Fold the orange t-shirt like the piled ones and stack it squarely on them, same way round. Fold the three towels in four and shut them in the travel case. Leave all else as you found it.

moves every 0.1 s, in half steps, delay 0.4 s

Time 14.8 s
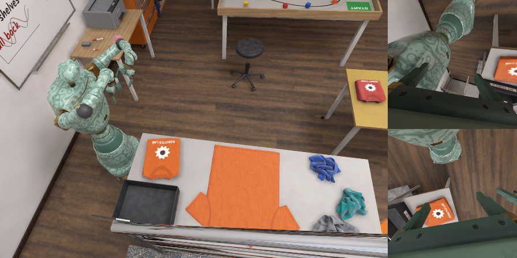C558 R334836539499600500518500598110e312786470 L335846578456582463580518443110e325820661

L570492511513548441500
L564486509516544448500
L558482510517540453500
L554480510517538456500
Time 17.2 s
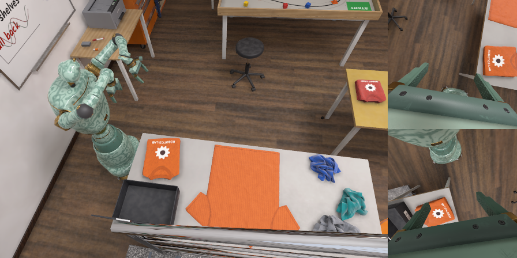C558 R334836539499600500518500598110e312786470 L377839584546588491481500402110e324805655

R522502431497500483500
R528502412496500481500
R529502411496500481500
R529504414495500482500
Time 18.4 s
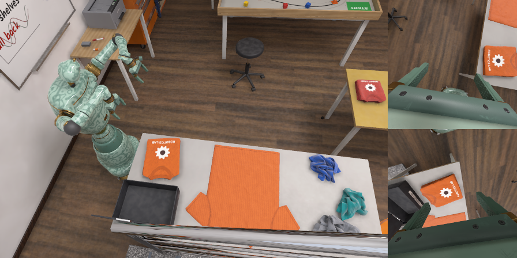C558 R347838501527596495519499598110e299788442 L377839585546588491481500402110e324805656

R526502419495500482500
R515500450
R505500482499500494500
hold
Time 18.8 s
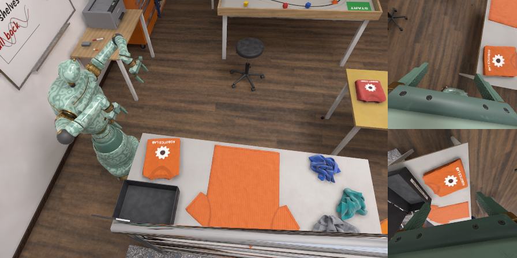C558 R353839483540591492519500598110e290792430 L377839585546588491481500402110e324805656

hold
hold
hold
B500501499
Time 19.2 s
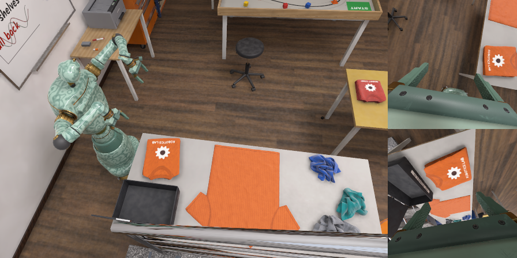C558 R356839474546588491519500598110e284796423 L377839585546588491481500402110e324805656

B500504495
B500509488
B500514482
L499500502 B500518476
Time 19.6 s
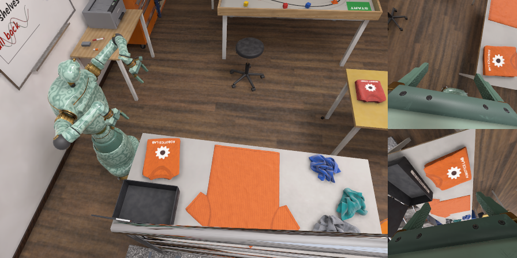C558 R356839474546588491519500598110e284796423 L377839585546588491481500402110e324805655

B501523470
B501527463
B501531458
B501535453
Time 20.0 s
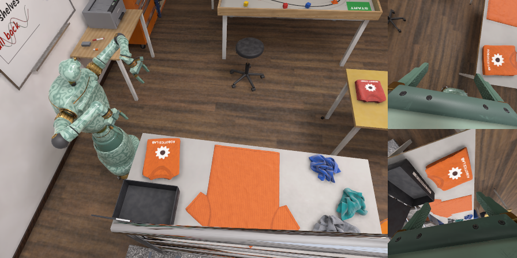C558 R354839474546588489523500597110e281796426 L379839584546588489477500403110e328805656

B502540448
B503543443
B503546439
B503549435
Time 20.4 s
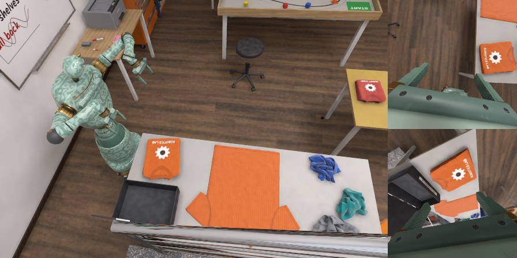C558 R348839474545588484533500594110e271796433 L386839580544588484466500406110e342805658

B503552431
B503555427
B504557425
B504559423
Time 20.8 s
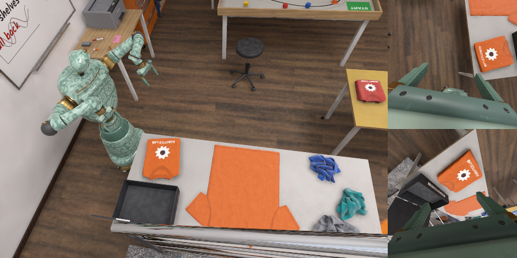C558 R339839476541588477549500587110e257796448 L395839574541588477451500413110e364805658

B504560421
B504561419
B505561418
B505562417
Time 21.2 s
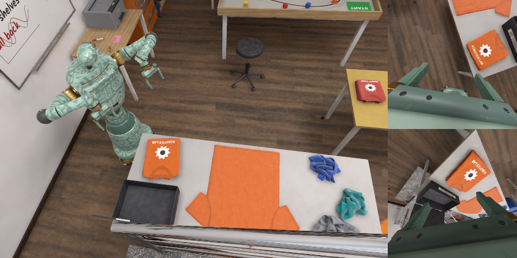C558 R329839481535588469567500575110e243796470 L404839564535588469433500426110e391805653

B505562418
B505562418
B504561419
B504560421
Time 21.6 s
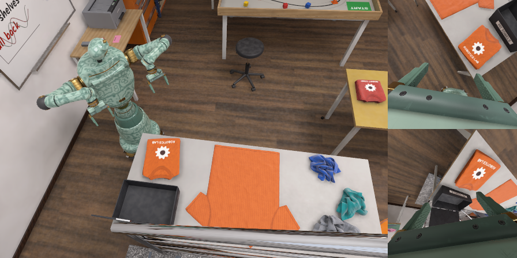C558 R319839488527588461582500557110e233796498 L411839551526588461417500444110e420805641

B504558423
B504556425
B504554428
B503552432
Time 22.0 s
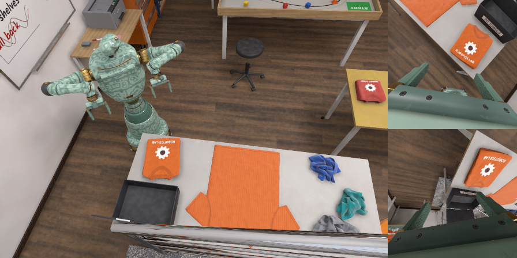C558 R311839497517588456594500535110e230796528 L416839537516588456406500465110e446805621

B503549435
B503546439
B502542443
B502539448
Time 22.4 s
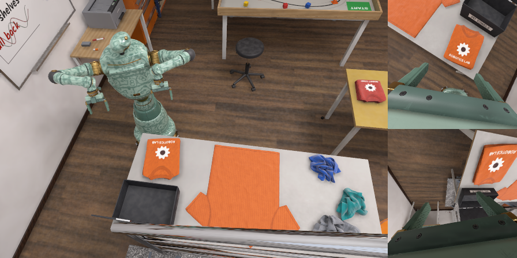C558 R306839507507588453599500514110e233796555 L417839523507588454401500486110e465805599

B502535454
B501531459
B500526465
B500522471
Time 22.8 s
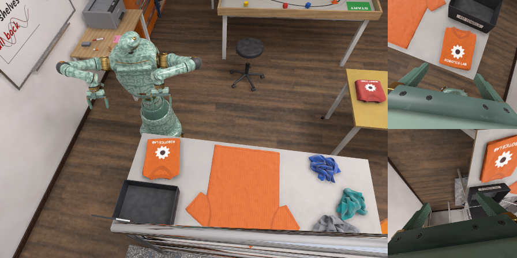C558 R303839516498588453600500497110e241796576 L415839511498588453400500504110e476805577

B501518477
B501514482
B500509489
B500504495
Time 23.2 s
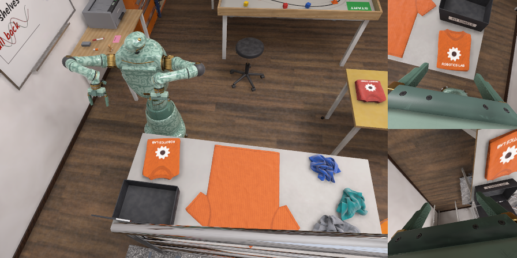C558 R302839522493588453599500485110e248796590 L413839505493588454401500515110e481805562

B500502499
B500504500
B500508500
B500513500
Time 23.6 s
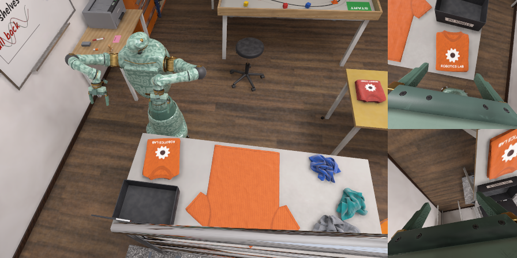C558 R303839523491588454598500481110e252796595 L413839501491588454402500520110e483805554

B500517500
B500520500
B500523500
B500527500
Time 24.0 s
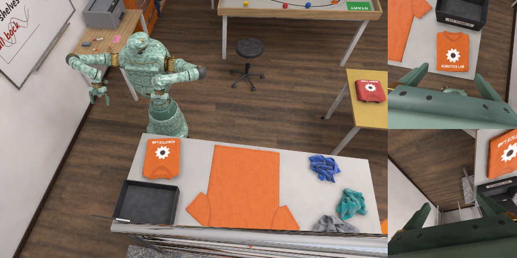C558 R304839523491588454598500481110e253796595 L414839501491588454402500520110e485805554

B500531500
B500534500
B500538500
B500541500
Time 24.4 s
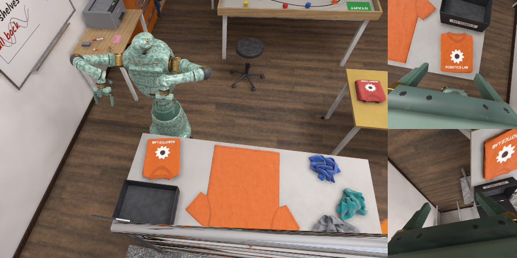C558 R313839522491588454598500481110e261796594 L423839500491588454402500520110e493805552

B500543500
B500546500
B500549499
B500551499
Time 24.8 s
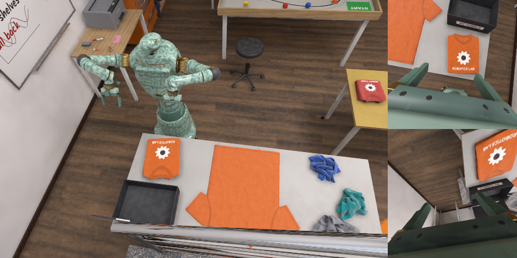C558 R328839519491588454598500481110e275796591 L438839497491588454402500520110e507805549

B500553500
B500555500
B500557500
B500559500
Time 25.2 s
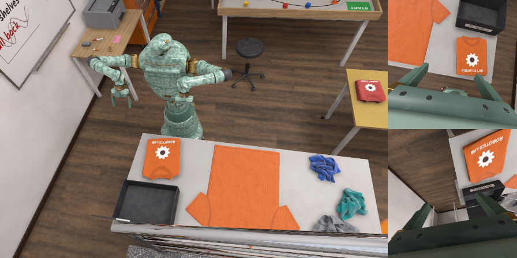C558 R347839515491588454598500480110e294796587 L457839493491588454402500520110e526805545

B500561500
B500561499
B500562499
B500563500
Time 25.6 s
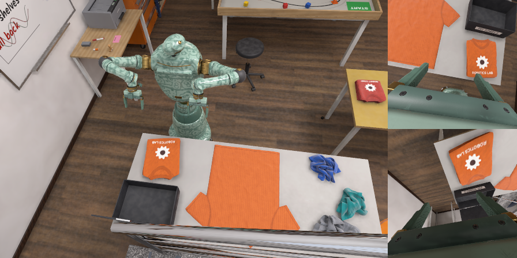C558 R370839510491588454598500480110e317796583 L480839488491588454402500520110e549805541

B500564500
B500564500
B500563500
B500563500
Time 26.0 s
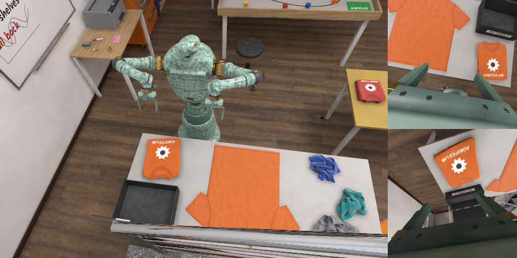C558 R396839505491588454598500480110e342796578 L506839483491588454402500520110e574805536

B500563499
B500562499
B500561500
B500560500
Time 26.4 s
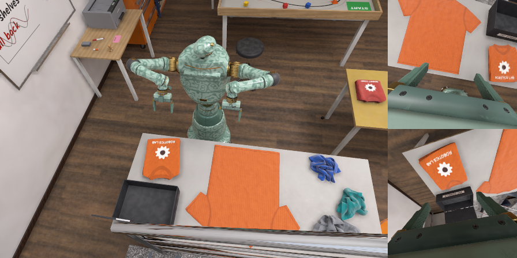C558 R422839500491588454598500480110e369796573 L532839477491588454402500520110e600805530

B500559500
B500557500
B500555500
B500553500
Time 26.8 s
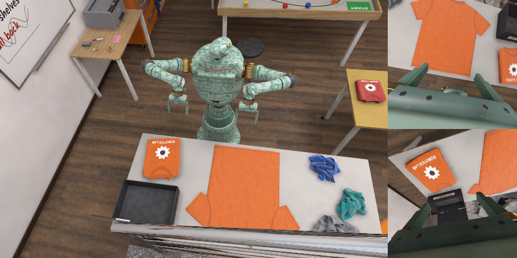C558 R448839495491588454598500480110e394796568 L558839472491588454402500520110e626805525

B500551500
B500548499
B500546499
B500543500
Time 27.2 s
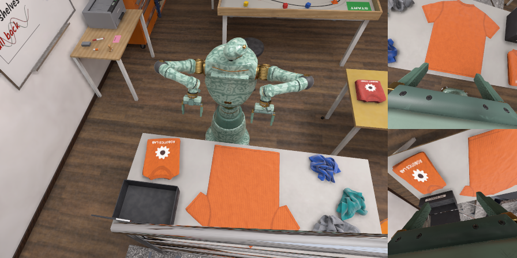C558 R471839490491588454598500480110e418796563 L581839467490588454402500520110e650805520

B500540500
B500537500
B500534500
B500530500
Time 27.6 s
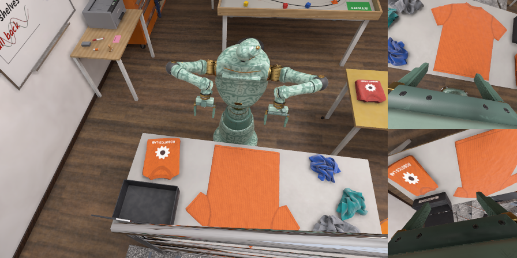C558 R491839486490588454598500480110e439796559 L601839463490588454402500520110e670805516

B500527500
B500524500
B500520500
B500516500
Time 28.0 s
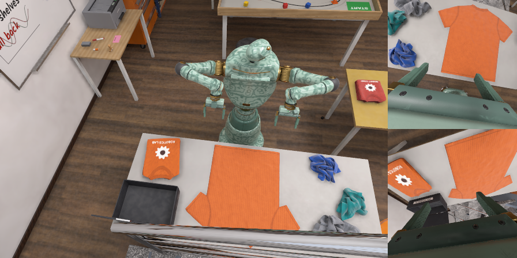C558 R506839483490588454598500480110e454796556 L616839460490588454402500520110e686805513

B500512500
B500508500
B500504500
hold
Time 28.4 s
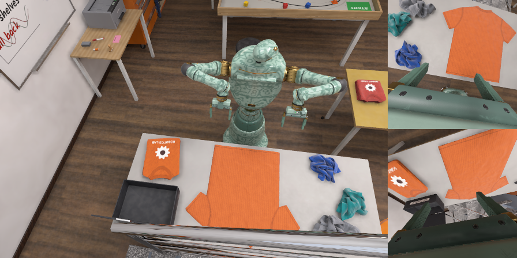C558 R516839481490588454598500480110e464796554 L625839458490588454402500520110e696805511

hold
R499500502 L499500502
R500508500e498512496 L500508500e499512497
R501522498e496528492 L501522498e500528493
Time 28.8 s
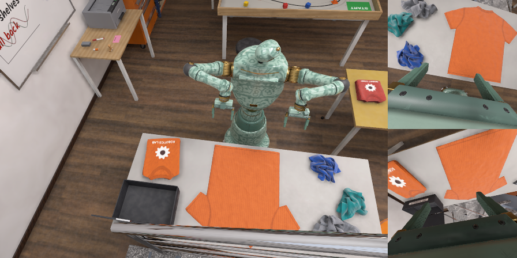C558 R518839481490588454598500480110e468796553 L628839458490588454402500520110e700805510

R499538497e493544488 L501538498e501544488
R499550497e492550487 L499550497e503550488
R500548500e493546488 L498548499e502548489
R500540500e494542491 L499540502500500500500e501542491
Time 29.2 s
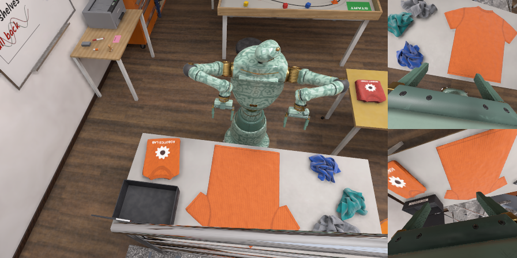C558 R518840481491588454598500480110e468797553 L628841458490588454402500520110e700806510

R499534502e496542492 L501534503e501542491
R499540502503500499500e495546489 L500538500e502546489
R500540500e493548488 L500542500e501548488
R502540501500500500500e493548488 L500542500e501548488
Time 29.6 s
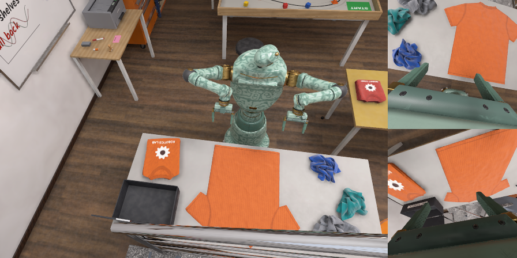C558 R518850480490588454598500480110e466806550 L628851457490588454402500521110e700815507

R501540503e492548490 L501540503e501548488
R501540503e492548490 L501540503e502548487
R502538501e493546488 L501538503e501548488
R501532503e493546488 L501532503e501546488
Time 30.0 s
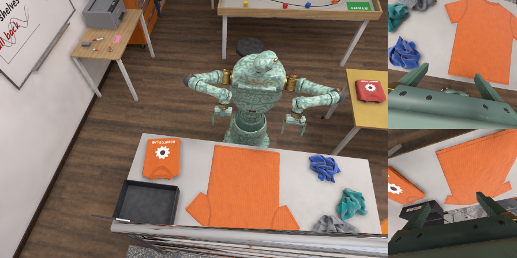C558 R518859480491589455598500480110e465816548 L628859457491588454402500520110e700825505

R501520503e496538492 L501520503e501536488
R499506504497500501500e497518498 L501504503e499520494
hold
hold
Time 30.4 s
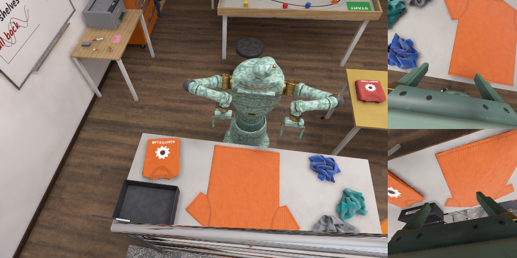C558 R518868480491589454598500480110e463826546 L628868457491588454402500520110e701835503

hold
L500504500
hold
B502500503
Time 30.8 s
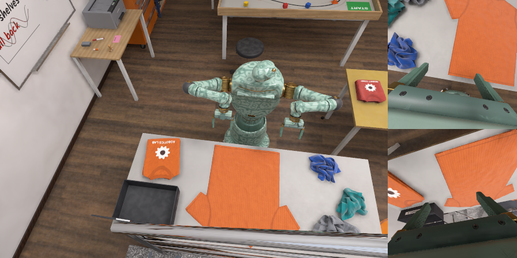C558 R518869481490588453598500480110e463831545 L628869458490588454402500520110e701840501

B505499507
B508497512
B511496516
B513496521
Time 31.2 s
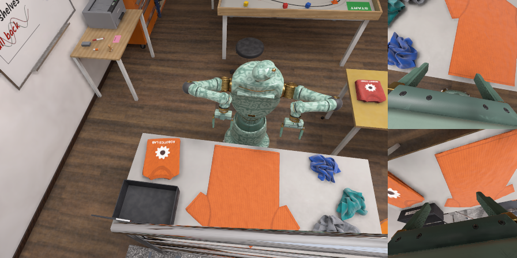C558 R518869481490588453598500480110e463831545 L628869458491588454402500520110e701840501

B516495525
B519494529
B521494532
B523494534
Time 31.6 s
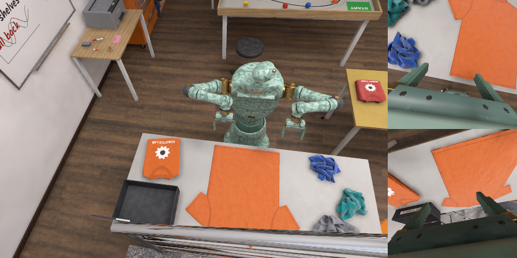C558 R520869474492588453599500484110e462831538 L631869456492588454401500517110e702840502

B525493537
B526492539
B527492541
B527492541
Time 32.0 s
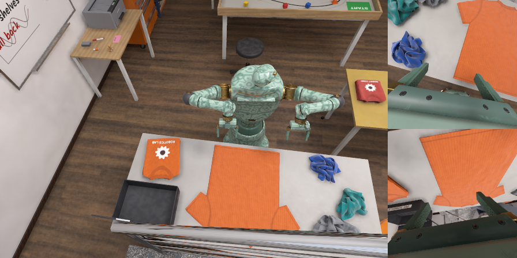C558 R527869461496588453600500493110e463831521 L639869452496588454400500508110e705840504

B528492542
B527492542
B527493541
B526493539
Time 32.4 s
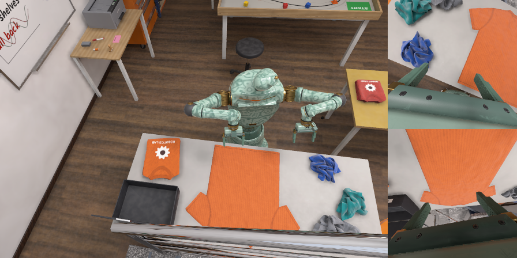C558 R537869444502588452600500504110e467831496 L649869448502588453400500496110e709840508

B525493537
B523493535
L499498502 B521493532
B519494528
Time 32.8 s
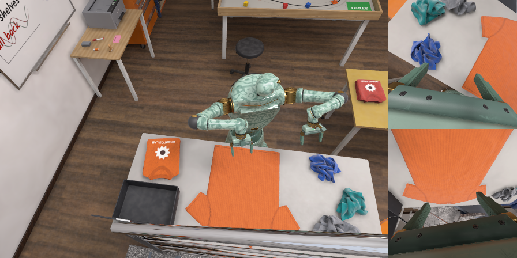C558 R549869428508588453599500516110e474831471 L660869446507588454401500484110e713840512

B516495525
B513496521
B511497516
B508498511
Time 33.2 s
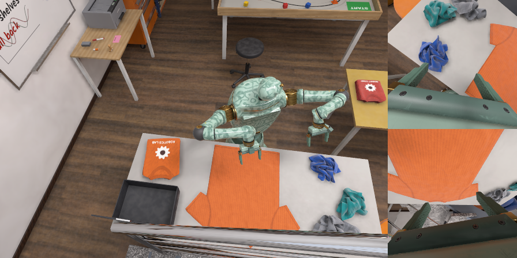C558 R561869415512588454597500526110e482831450 L670869444512588455403500474110e715840516

B505499507
hold
hold
hold
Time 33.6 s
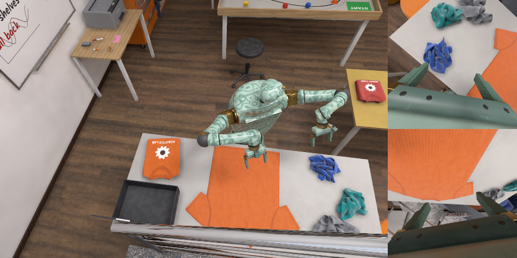C558 R569869409515588455595500532110e488831438 L675869444515588456405500469110e717840518

hold
hold
hold
R501500503501500498500
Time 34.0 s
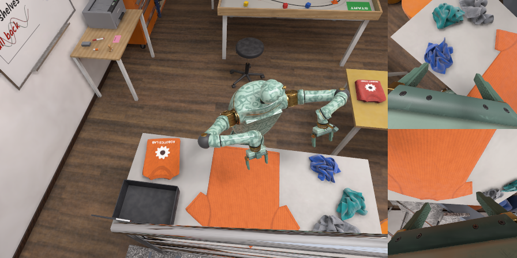C558 R570869408515588455595500532110e489831436 L676869444515588456405500468110e717840519

R504502505505502496500
R508504510507504493500e499498502
R512506515512506489500e498496503
R514508519516506487500e496500502
R518508524519510482500e496502502
R523508527524512478500e493504503
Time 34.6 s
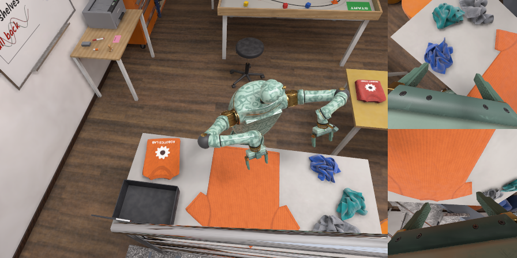C558 R570869409516588456595498532110e489831436 L676869444515588456405500468110e717840519

R528506533531516475500e493502503
R532502538536518471500e492502504
R536498543541522467500e489504505
R540490544548528465500e489504505
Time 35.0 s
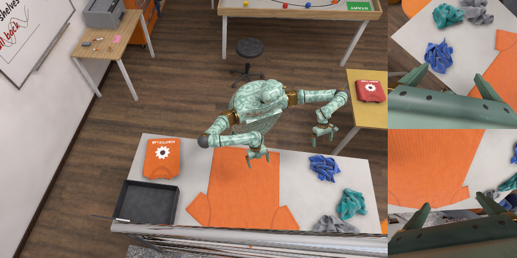C558 R573871412523591465596486526110e489831436 L676869444515588456405500468110e717840519

R545482545555532462500e489504505
R549470545560536461500e489504505
R550458541566540460500e489506505
R551446532574544458500e487508505
